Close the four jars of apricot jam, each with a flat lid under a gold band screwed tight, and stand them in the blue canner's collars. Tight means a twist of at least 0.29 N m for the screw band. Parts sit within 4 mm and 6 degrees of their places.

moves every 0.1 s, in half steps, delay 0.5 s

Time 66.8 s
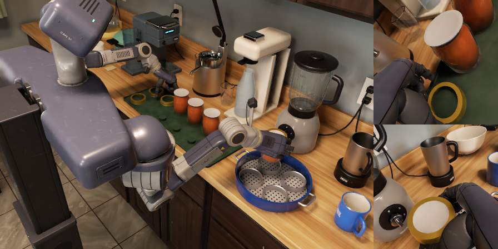C536 R578674466531564570592500460063t514507624i521584625m504587625r487584621l472581610e478689419 L482696577500600500400500501061t515505625i514402626m506457574r490460566l478461560e393636535

hold
Rt503533495i499483498
Rt503532495 L500496496
R498496496t503531495i500484498
Rt503530496m501490499
R498496496i499485498
Rt502529497i499485499
hold
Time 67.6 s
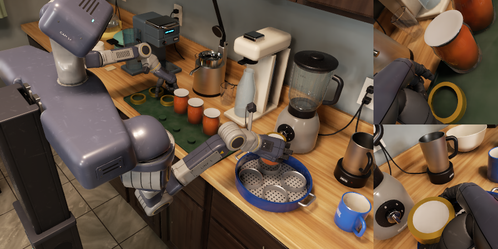C536 R578677466531564570591500460063t515507624i521584625m504586625r487584622l472581610e477690417 L482696577500600500400500501061t515505625i514402626m506457574r490460566l478461560e393636535

R500502496t503531496 L498504498
R500512496t503535494i499482498m500489498 L500516498
R500518496t503538493i499480498m500488498r500495500 L502522498502500498500
R500520498t504539492i499480497 L500520498
R498520496m501487498 L498512498
R498520496t503538493
R498516496t503535494i500481498m501488498 L500500496
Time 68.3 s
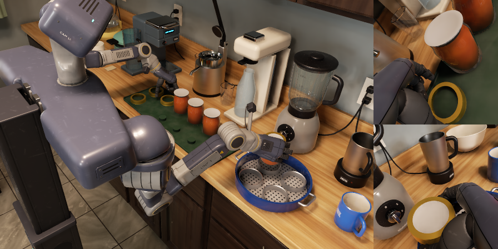C536 R578678466531564570591500460064t515507625i521584625m504587626r487584622l472581610e477690416 L482697577500600500400500501061t515505625i514402626m506457574r490460566l478461560e394637535

R498512496t502532495i500483498m501489498
R500506496t502530496i499484499
Rt501528496i499485498m501490498r501496499
Rt501527497i499486499m501491499
hold
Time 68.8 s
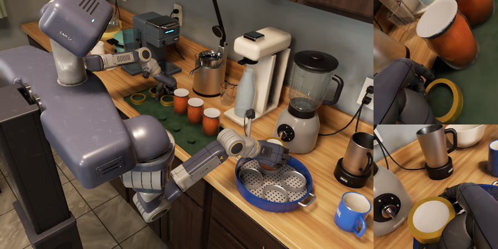C536 R578684466531564570591500460063t515507625i521584625m504587626r487584622l472581610e476692412 L482701577501600500400501501061t515505625i514402626m506457574r490460566l478461560e394640534

hold
R500500498t500514500i500493500m500495500r500498500 Lt500492500i501508500
Rt500501500i499500500m499500500r500500501 Lt500489500i501511500
Rt500499500i500502500m500502500r500502500l500502500 Lt500490500i501510500
Rt501498500i500503500m500503500r500503500l500503500 Lt500499500i500501500
